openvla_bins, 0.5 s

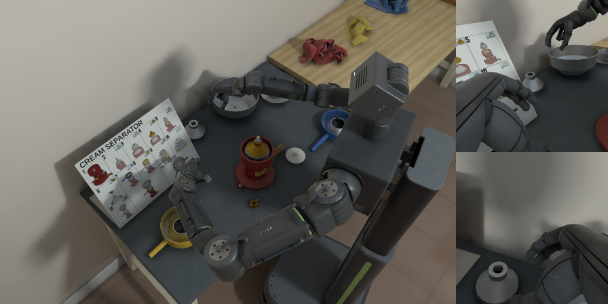R -50 -188 1605, -43 76 49, -67 -63 38, 47, tips 12 10 105, 20 69 105, 5 69 106, -8 34 55, -18 33 50. L -88 70 1419, 48 18 86, 41 82 -40, 56, tips 12 -5 105, 20 -74 105, 6 -74 106, -9 -34 55, -18 -33 50. Base. Camera 2117, 0 -60 -80

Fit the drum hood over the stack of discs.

83 149 155 128 160 156 149 128 128 128 128 128 128 128 128 128 128 128 128 128 128 128 128 128 128 128 128 128 175 128 128 128 128 128 128 128 128 128 128 128 128 128 128 128 128 128 128
